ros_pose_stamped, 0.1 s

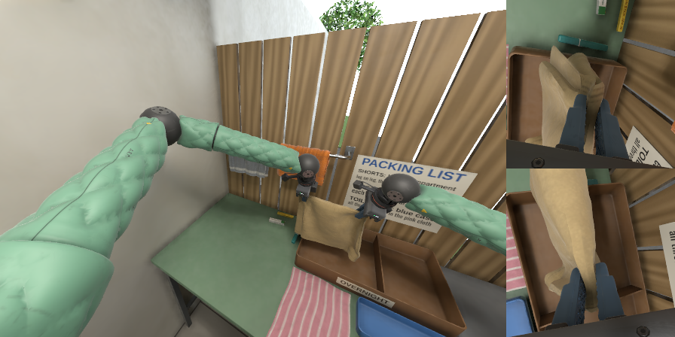R 759 -263 348, 42 19 -89, 90 -24 37, 13. L 814 -55 350, 35 -10 -93, 90 -25 37, 11. Base. Camera 155 18 818, 86 22 -46, 25 -97 -1
right_pose: {position: {x: 0.7586, y: -0.2626, z: 0.3483}, orientation: {x: 0.752, y: 0.615, z: 0.230, w: 0.061}}
right_gripper: {position: 0.0129}
left_pose: {position: {x: 0.8139, y: -0.0549, z: 0.3497}, orientation: {x: 0.781, y: 0.596, z: 0.114, w: 0.148}}
left_gripper: {position: 0.0112}
base: {forward: 0.0000, left: 0.0000, turn_left: 0.000}

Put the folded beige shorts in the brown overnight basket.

right_pose: {position: {x: 0.7653, y: -0.2869, z: 0.3463}, orientation: {x: 0.746, y: 0.615, z: 0.243, w: 0.081}}
right_gripper: {position: 0.0068}
left_pose: {position: {x: 0.8207, y: -0.0792, z: 0.3479}, orientation: {x: 0.777, y: 0.593, z: 0.128, w: 0.167}}
left_gripper: {position: 0.0063}
